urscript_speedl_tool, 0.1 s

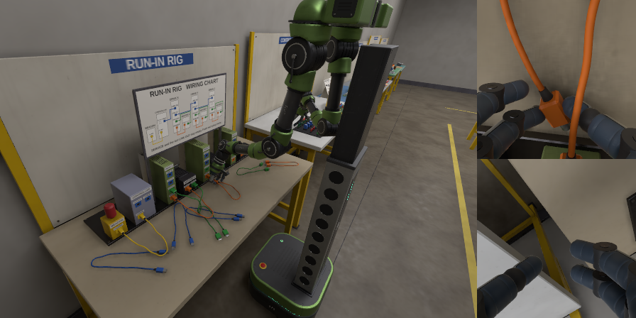R 420 599 1575, -38 91 18, -85 -26 -46, 23, tips 0 -21 146, 12 20 147, -12 19 146. L -93 817 1139, -3 98 20, -66 13 -74, 20, tips 0 14 145, 12 -31 146, -12 -16 147. Base. Camera 843, 2 50 87, 100 -5 0

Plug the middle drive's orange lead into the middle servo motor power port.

speedl(in_tool([0.000, 0.000, 0.000, 0.00, 0.00, 0.00]), a=5) # right
rq_move(209) # right
set_thumb([0.000, 0.000, 0.000]) # right
set_index([0.000, 0.000, 0.000]) # right
set_middle([0.000, 0.000, 0.000]) # right
speedl(in_tool([0.009, -0.055, 0.010, 0.31, 0.04, 0.31]), a=5) # left
rq_move(245) # left
set_thumb([0.000, 0.000, 0.000]) # left
set_index([0.000, 0.000, 0.000]) # left
set_middle([0.000, 0.000, 0.000]) # left
set_base([0.000, 0.000, 0.00])
